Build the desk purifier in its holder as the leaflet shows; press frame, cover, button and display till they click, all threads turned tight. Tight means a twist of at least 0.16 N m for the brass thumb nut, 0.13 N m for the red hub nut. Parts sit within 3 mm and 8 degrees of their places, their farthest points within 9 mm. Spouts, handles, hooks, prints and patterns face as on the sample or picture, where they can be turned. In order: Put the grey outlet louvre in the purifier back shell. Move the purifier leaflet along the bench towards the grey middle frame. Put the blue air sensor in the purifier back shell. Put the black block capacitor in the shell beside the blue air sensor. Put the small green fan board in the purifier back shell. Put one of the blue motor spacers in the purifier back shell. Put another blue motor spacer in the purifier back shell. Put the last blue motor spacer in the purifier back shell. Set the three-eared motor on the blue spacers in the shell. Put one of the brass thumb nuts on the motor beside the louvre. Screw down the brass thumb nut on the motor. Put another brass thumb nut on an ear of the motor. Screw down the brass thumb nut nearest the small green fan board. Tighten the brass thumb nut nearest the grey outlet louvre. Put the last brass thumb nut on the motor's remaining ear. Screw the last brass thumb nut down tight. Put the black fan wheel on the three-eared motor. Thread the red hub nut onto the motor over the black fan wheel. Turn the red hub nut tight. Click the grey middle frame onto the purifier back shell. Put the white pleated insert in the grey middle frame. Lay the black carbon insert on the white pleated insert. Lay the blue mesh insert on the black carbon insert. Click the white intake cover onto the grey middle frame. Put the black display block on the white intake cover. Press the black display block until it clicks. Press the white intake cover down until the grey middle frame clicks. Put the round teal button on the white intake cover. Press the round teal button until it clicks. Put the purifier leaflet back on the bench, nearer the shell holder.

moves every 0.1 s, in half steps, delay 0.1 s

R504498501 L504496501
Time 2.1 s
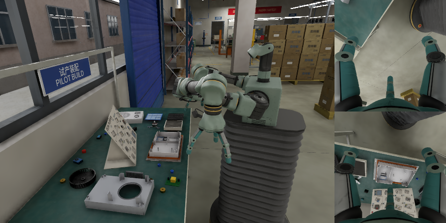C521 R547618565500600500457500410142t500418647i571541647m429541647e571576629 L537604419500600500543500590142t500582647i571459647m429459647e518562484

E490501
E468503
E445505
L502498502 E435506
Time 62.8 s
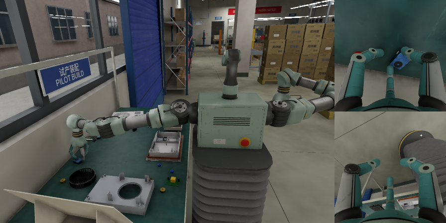C521 R661624535500600500415500448052t500466647i530517647m470517647e710582488 L363675523494600503560506420048t500536646i522487646m469482647e424608481

Li496502500
Li496503500
Li496503500
Li496503500
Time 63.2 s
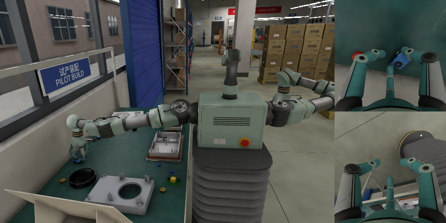C521 R661624535500600500415500448052t500466647i530517647m470517647e710582488 L363675523494600503560506420045t500536646i517490646m469482647e424608481

Li496502500
Li496502500
Li496502500
Li496502500
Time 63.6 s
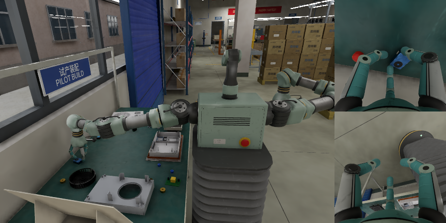C521 R661624535500600500415500448052t500466647i530517647m470517647e710582488 L363675523494600503560506420041t500536646i512493647m469482647e424608481

Li496503500
Li496503500
Li496503500
Lm501501500
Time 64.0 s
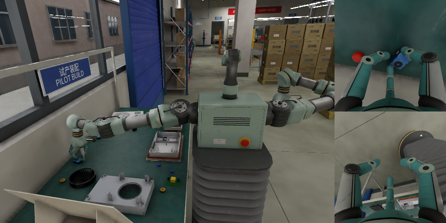C521 R661624535500600500415500448052t500466647i530517647m470517647e710582488 L363675523494600503560506420038t500536646i508495647m469482647e424608481

Lt500496499i496502497m506503498
Lt500492498i493504495m510506497
Lt500490497i491505493m512507496
Lt500491498m509508497
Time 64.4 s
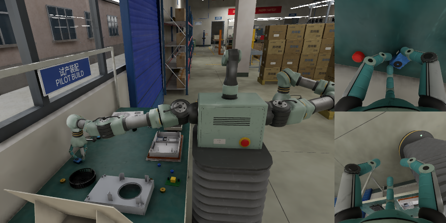C521 R661624535500600500415500448052t500466647i530517647m470517647e710582488 L363675523494600503560506420031t500534646i503499644m472482646e424608481

Li496502498m508509497
Lm507510497
Li499500500m507511497
hold
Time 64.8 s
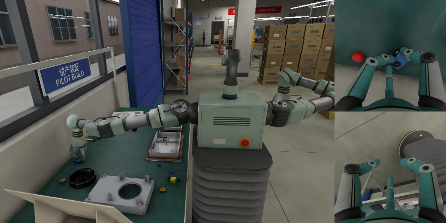C521 R661624535500600500415500448052t500466647i530517647m470517647e710582488 L363675523494600503560506420029t500533646i497502641m474482646e424608481

hold
hold
Lm506512497
L504496498
hold
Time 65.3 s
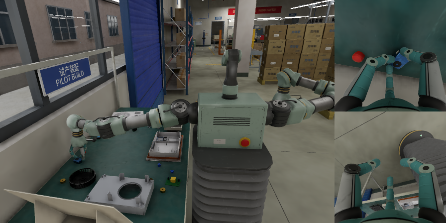C521 R661624535500600500415500448052t500466647i530517647m470517647e710582488 L363675523494600503560506420030t500533646i497502641m474482646e424608481

hold
hold
L508478499
L518462502500504500500
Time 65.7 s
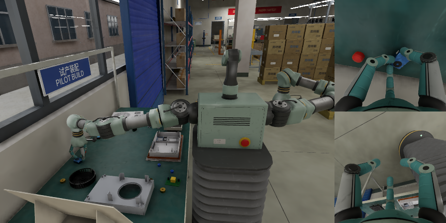C521 R661624535500600500415500448052t500466647i530517647m470517647e710582488 L363675523494600503560506420030t500534646i497502641m473483646e424608481

L550456512500518500500e502496453
L585460520500536500500e504508439
L619470529500552500500e509514430
L639474535500560500500e510512436
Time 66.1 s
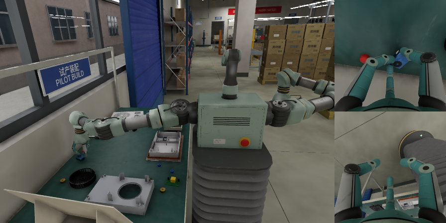C521 R661624535500600500415500448052t500466647i530517647m470517647e710582488 L369670525494600503553506416030t500534646i496502641m473483646e424607475

L652480539500564500500e510508448
L656482541500566498500e507504463
L659482543500566498500e503498479
L657482543500568498500e500494496
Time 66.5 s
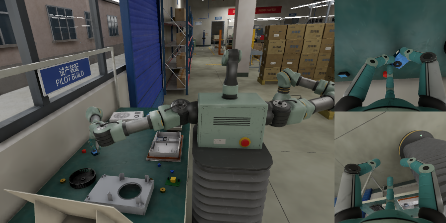C521 R661624535500600500415500448052t500466647i530517647m470517647e710582488 L392666531495600505521506402030t500534646i496502641m473483646e426609465

L657482543500568498500e497494508
L656482541500568498500
L656482541500566498500
L656482541500566498500
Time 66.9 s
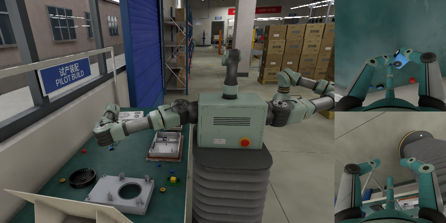C521 R661624535500600500415500448052t500466647i530517647m470517647e710582488 L417664538497600506484505401030t500534646i496502641m473483646e425608465

L656482541500566498500e488480568
L656482541500566498500
L654482541502566498500
L652482541502564498500
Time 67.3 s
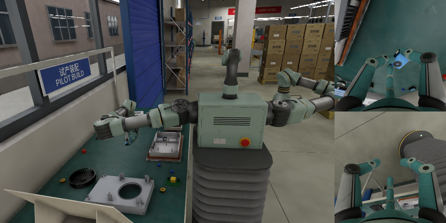C521 R661624535500600500415500448052t500466647i530517647m470517647e710581488 L440662544499600506453505412030t500534646i496502641m473483646e424605474

L654482541500564498500
L654482541500564498500
L654482541500566500500
L654482541500566498500e541432666
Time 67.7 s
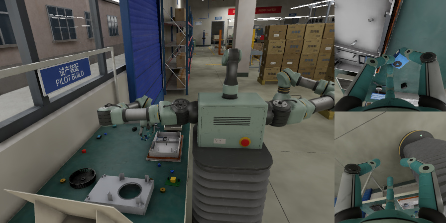C521 R661624535500600500415500448052t500466647i530517647m470517647e710581488 L468659553502600506421505438030t500534646i496502641m473483646e423595494

L656482541500566498500e560440670
L656482541500566498500
L656482541500566498500
L654482541502566498500
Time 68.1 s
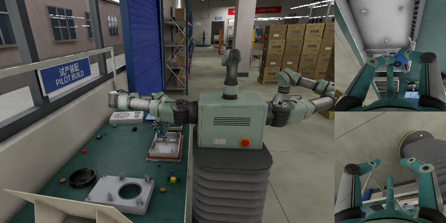C521 R661624535500600500415500448052t500466647i530517647m470517647e710582488 L490657559503600505406505467030t500534646i496502641m473483646e431584522

L652484539500564498500
L644484538502560498500e618468624
L621486531500550498500t500491498m506512497
L590488523500538498500
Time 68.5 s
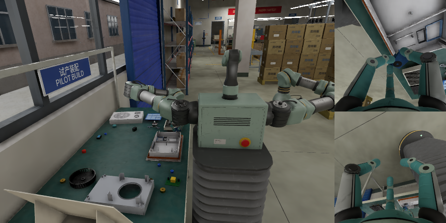C521 R661624535500600500415500448052t500466647i530517647m470517647e710582488 L515655566505600503400505503030t500534646i496502641m473483646e449578546

L552492512500524498500
hold
L504496500m509510496
hold
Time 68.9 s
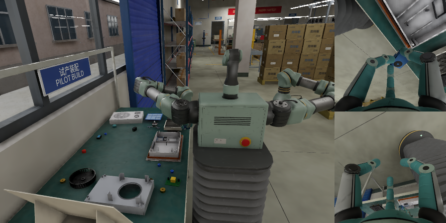C521 R662624535500600500415500448052t500466647i530517647m470517647e710582487 L530653570506600501403505525031t500533646i496502640m471484647e460575555

hold
hold
hold
hold
L496498499
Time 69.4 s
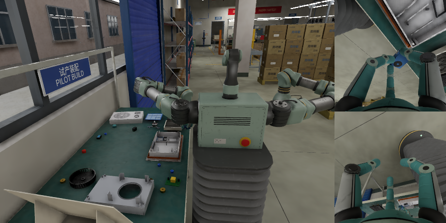C521 R662624535500600500415500448052t500466647i530517647m470517647e710582487 L530653570506600501403506525031t500533646i496502640m471484647e460575555

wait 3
L498498498
hold
hold
B501499502
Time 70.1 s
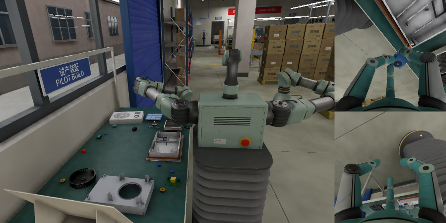C521 R662624535500600500415500448052t500466647i530517647m470517647e710582487 L529653570506600501403506525031t500533646i496502640m471484647e459575554

B503497508
B507493517
B511489526
B515485535
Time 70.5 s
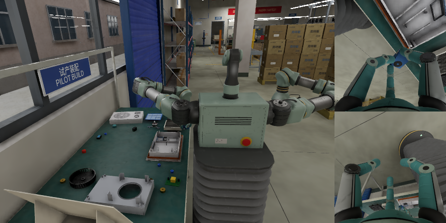C521 R661623539500600501416501445052t500466647i530517647m470517647e711582492 L528653570506600502403506522031t500533646i496502640m471484647e459575553

B519481543
L502498500 B522478551
B525476559
B528474566
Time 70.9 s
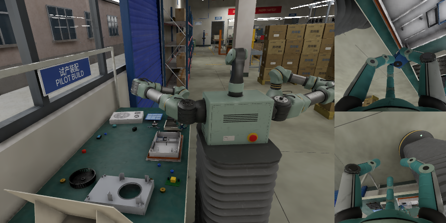C521 R660624558500600500424500435052t500466647i530517647m470517647e715582515 L524653572506600502401506510031t500533646i496502640m471484647e457576546

B531471571
B534469576
B536468580
B537467584
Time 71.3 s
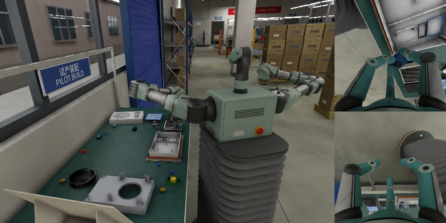C521 R653624583500600500437500422052t500466647i530517647m470517647e715582554 L517653572506600504401506492031t500533646i496502640m471484647e456576535

B538466586
B539465588
B539465588
B538465587
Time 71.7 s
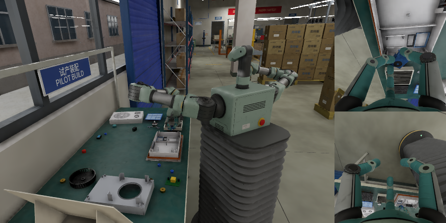C521 R635624619500600500460500408052t500466647i530517647m470517647e704582602 L507653571504600505406506465031t500533646i496502640m471484647e458576520

B537466585
Lt500492498m510510496 B536467582
B535468579
B533470574
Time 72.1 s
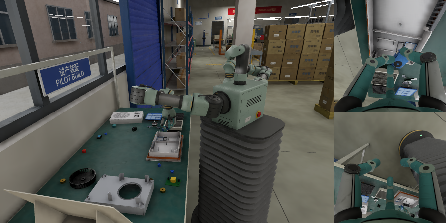C521 R611624645500600500483500401052t500466647i530517647m470517647e682582645 L498653568503600506417506444031t500533646i496502640m472484647e463576506

B530472569
B527475562
B524477556
B521480548
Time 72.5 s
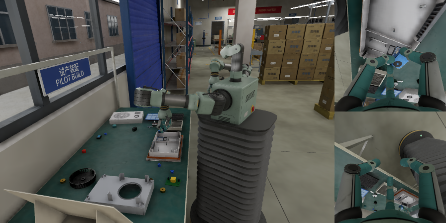C521 R588624661500600500502500400052t500466647i530517647m470517647e657582676 L492653564502600506430506429030t500533647i496502640m472483647e469576496

B517483540
B513487531
B509491522
B505495513
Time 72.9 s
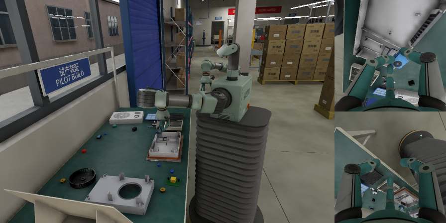C521 R574624668500600500513500401052t500466647i530517647m470517647e639582692 L489653562501600506438506422030t500533647i496502640m472483647e474575491

hold
hold
hold
hold
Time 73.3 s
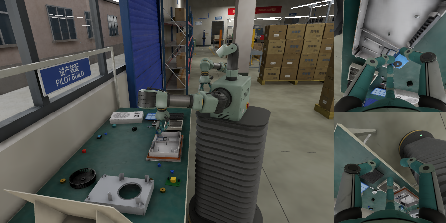C521 R573624668500600500515500401052t500466647i530517647m470517647e635582695 L488653561501600506439506421030t500533647i496502640m472483647e475575490

hold
L501508518
L502520536
L502536563
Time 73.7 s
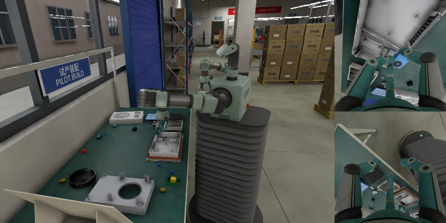C521 R572624669500600500515500401052t500466647i530517647m470517647e635582695 L488654562501600506439506421030t500533647i496502640m472483647e475576491

L504550579501498502500
L502554566
L503552540
L501542513
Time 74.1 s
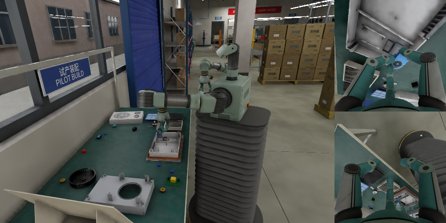C521 R572624669500600500515500401052t500466647i530517647m470517647e635582695 L489661572501600506439505421030t500533647i496502640m472483647e472580504

L502532499
L502520496
hold
hold
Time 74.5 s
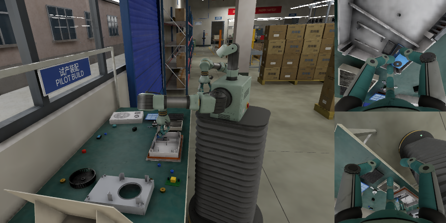C521 R572624668500600500515500401052t500466647i530517647m470517647e635582695 L489667574501600507440506420030t500533647i496502640m472483647e472585506

hold
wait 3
L501500497
L500504496501500502500
L500508496
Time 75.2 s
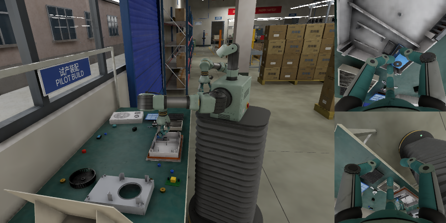C521 R572624669500600500515500401052t500466647i530517647m470517647e635582695 L489668574500600507440506421030t500533647i496502640m472483647e472585506

L500512496504500502500
L500512496
L500514496
L500512496501498502500
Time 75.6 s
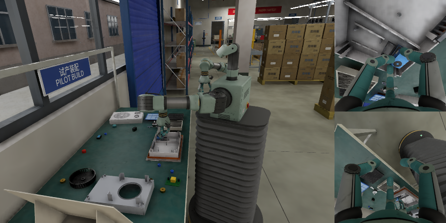C521 R572624669500600500515500401052t500466647i530517647m470517647e635582695 L489670574500600508439506421030t500533647i496502640m472483647e472587506

L501510497
hold
hold
hold
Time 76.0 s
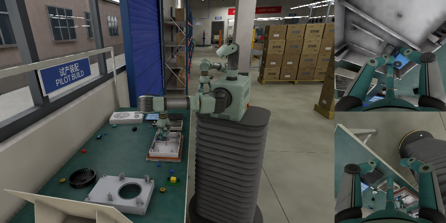C521 R572624669500600500515500401052t500466647i530517647m470517647e635582695 L488672574499600508440506420030t500533647i496502640m472483647e472588506

Lt500493498m508508497
Lt500497499m504504499
Lt500501500m499500500
Lt500502500i502499500m498499500
Lt500503500i503498500m497499500
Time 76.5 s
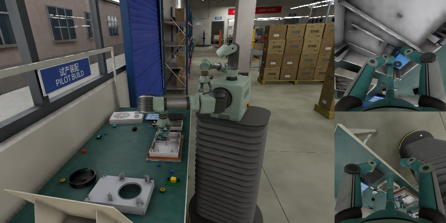C521 R572624669500600500515500401052t500466647i530517647m470517647e635582695 L488672574499600508440506420032t500534647i496502640m471483647e471588506

Lt500504500i504497501m496498500
Lt500509500i516491504m492496500
Lt500506500i525486505m491495499
Lt500501500i528484504m491495499
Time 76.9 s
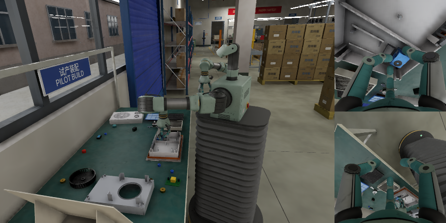C521 R572624669500600500515500401052t500466647i530517647m470517647e635582695 L488672574499600508440506420041t500541647i506496643m468481647e472588506

Lt500497500i521488503
Lt500497500m494496500
Lt500496500i506497501m501500501
Lm503501501
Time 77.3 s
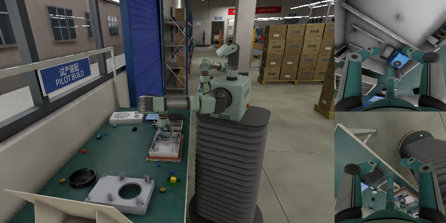C521 R572624668500600500515500401052t500466647i530517647m470517647e635582695 L488672574499600508440506420061t500539647i530483646m464480646e472588505

Lm504501501
Lt500498500i498501500m502500500
Lt500499500i501500500m502501500
Lt500501500i501500500m502501500
L501496497t500501500i501499500
L502482496m502500500e500482500
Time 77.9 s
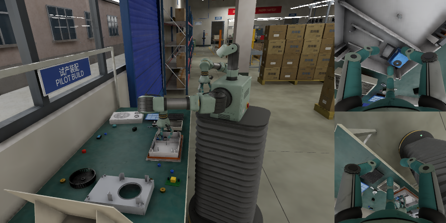C521 R572624669500600500515500401052t500466647i530517647m470517647e635582695 L488672574499600508440506420057t500537647i532482647m468482647e472588505

L505466493m501500500
L507452489
L504448491t500499500i499501500m501501500
L483448507503494501500t500495499i494504499m506503499
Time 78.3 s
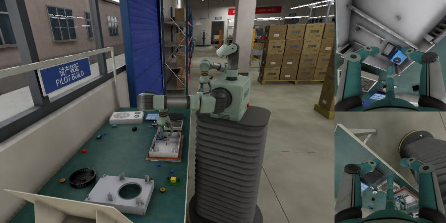C521 R572624669500600500515500401052t500466647i530517647m470517647e635582695 L489667573499600508440506420057t500537647i532482647m469482647e472585505

L457452530503486501500t500499500i499501500m501500500
L420460558506476503500t500499500
L394470581509468504500i501499500
L378482592510464506500m499500500e498504564
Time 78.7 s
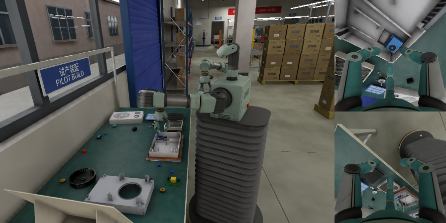C521 R573624668500600500515500401052t500466647i530517647m470517647e635582695 L483660577498600510445507417052t500535646i529483646m471483646e472581505

L371490596510462506500
L369494597511462507500
L369496597512460509500
L370498599511460510500
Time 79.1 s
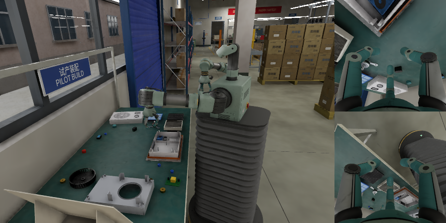C521 R572624669500600500515500401052t500466647i530517647m470517647e635582695 L460658595492599514466511407052t500534646i529483646m470483646e472582516

L373498595511460510500
L385498588508464509500
L395498578508470509500
L415506564507476508500
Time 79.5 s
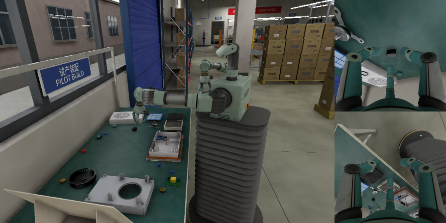C521 R572624669500600500515500401052t500466647i530517647m470517647e635582695 L439658611484597516486514402052t500534646i529483646m470483646e474587534

L437516546504482507500
L461530528503488505500
L479534512
L492530502502496503500
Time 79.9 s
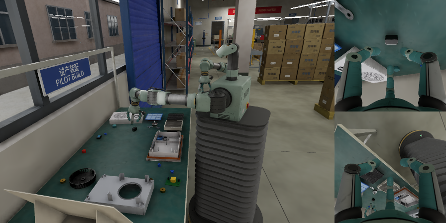C521 R572624669500600500515500401052t500466647i530517647m470517647e635582695 L429661619480597517495516401052t500534646i529483646m470483646e480592550

L501518497
hold
hold
hold
